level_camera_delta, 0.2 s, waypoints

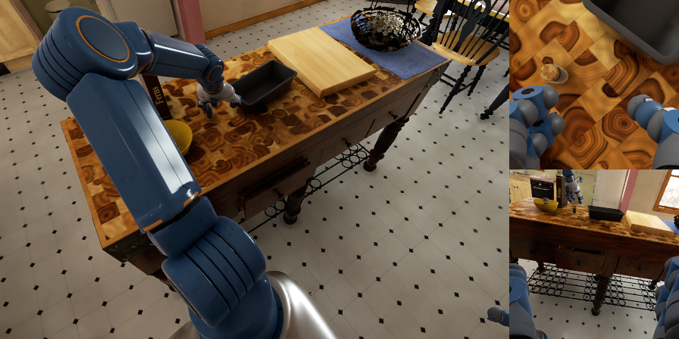R 463 482 86, -58 13 80, 80 -10 60, 115, tips 0 -72 116, 15 70 117, -15 70 117. L -110 558 656, 4 90 43, 100 0 -8, 58, tips 0 41 116, 15 -40 118, -15 -40 118. Camera 669, 0 82 58, 100 0 0

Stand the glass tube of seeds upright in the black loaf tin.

R500500500 L455522523500482500479t500491500i500509500m500509500
